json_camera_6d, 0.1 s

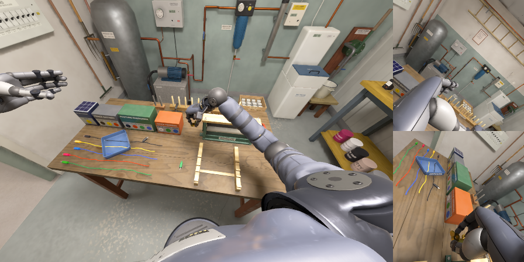R -16 -38 678, 0 64 77, -84 -42 35, 5, tips 15 33 124, 15 62 125, 6 44 67, -10 41 60, -21 41 54. L -368 -120 337, 89 -19 42, 43 67 -61, 96, tips 15 12 123, 21 -106 124, 4 -106 125, -13 -107 122, -28 -104 102. Base. Camera 665, 0 -64 -77
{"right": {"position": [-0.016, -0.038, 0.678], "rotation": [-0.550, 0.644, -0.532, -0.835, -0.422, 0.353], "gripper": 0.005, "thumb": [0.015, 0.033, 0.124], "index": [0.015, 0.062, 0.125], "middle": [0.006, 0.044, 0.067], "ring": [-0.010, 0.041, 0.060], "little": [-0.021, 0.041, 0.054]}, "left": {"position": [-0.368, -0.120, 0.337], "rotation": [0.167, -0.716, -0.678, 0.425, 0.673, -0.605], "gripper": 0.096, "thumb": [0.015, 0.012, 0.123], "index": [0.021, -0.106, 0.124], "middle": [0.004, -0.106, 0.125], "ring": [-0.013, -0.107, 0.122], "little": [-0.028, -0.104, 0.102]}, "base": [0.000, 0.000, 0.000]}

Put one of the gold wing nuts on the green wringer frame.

{"right": {"position": [-0.004, -0.055, 0.662], "rotation": [-0.412, 0.702, -0.581, -0.911, -0.316, 0.265], "gripper": 0.000, "thumb": [0.015, 0.037, 0.123], "index": [0.016, 0.058, 0.124], "middle": [0.006, 0.044, 0.067], "ring": [-0.011, 0.042, 0.060], "little": [-0.021, 0.041, 0.054]}, "left": {"position": [-0.369, -0.120, 0.337], "rotation": [0.167, -0.716, -0.678, 0.426, 0.673, -0.605], "gripper": 0.096, "thumb": [0.015, 0.012, 0.123], "index": [0.021, -0.106, 0.124], "middle": [0.004, -0.106, 0.125], "ring": [-0.013, -0.107, 0.122], "little": [-0.028, -0.104, 0.102]}, "base": [0.000, 0.000, 0.000]}
